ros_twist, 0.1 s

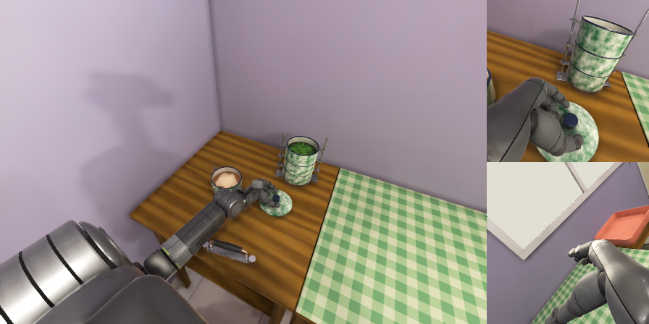R 320 -426 1224, 77 59 -26, 61 -79 5, 96, tips 15 -12 123, 21 106 124, 4 106 125, -13 107 122, -28 104 102. L 520 273 816, 49 -59 -64, -78 -62 -3, 32, tips 15 -15 125, 15 -79 126, 6 -44 74, -10 -40 66, -21 -39 59. Base. Head 38 42. Camera 61 51 1439, 58 46 -67, 62 -78 -1

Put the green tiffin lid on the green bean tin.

right_twist: {linear: {x: 0.000, y: 0.000, z: 0.000}, angular: {x: 0.00, y: 0.00, z: 0.00}}
right_gripper: {position: 0.096}
right_thumb: {thumb_x: 0.000, thumb_y: 0.000, thumb_z: 0.000}
right_index: {index_x: 0.000, index_y: 0.000, index_z: 0.000}
right_middle: {middle_x: 0.000, middle_y: 0.000, middle_z: 0.000}
right_ring: {ring_x: 0.000, ring_y: 0.000, ring_z: 0.000}
right_little: {little_x: 0.000, little_y: 0.000, little_z: 0.000}
left_twist: {linear: {x: 0.000, y: 0.000, z: 0.000}, angular: {x: 0.00, y: 0.00, z: 0.00}}
left_gripper: {position: 0.032}
left_thumb: {thumb_x: 0.000, thumb_y: 0.000, thumb_z: 0.000}
left_index: {index_x: 0.000, index_y: 0.000, index_z: 0.000}
left_middle: {middle_x: 0.000, middle_y: 0.000, middle_z: 0.000}
left_ring: {ring_x: 0.000, ring_y: 0.000, ring_z: 0.000}
left_little: {little_x: 0.000, little_y: 0.000, little_z: 0.000}
cmd_vel: {linear: {x: 0.000, y: 0.000}, angular: {z: 0.00}}
head: {pan: 0.00, tilt: 0.00}
